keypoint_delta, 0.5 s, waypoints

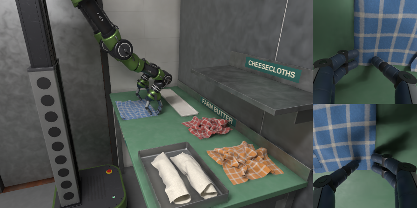R -21 576 1236, 0 100 0, 95 0 32, 23, tips 0 -20 145, 12 20 146, -12 20 146. L -102 576 1485, 0 100 0, -95 0 -31, 23, tips 0 20 145, 12 -19 146, -12 -19 146. Base. Camera 1393, 0 39 92, 100 1 0

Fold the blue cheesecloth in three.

R496503498521500507477500492t500522491i500480495m500481495 L495502499522501507479501492t500478491i500519494m500519494 B500500500
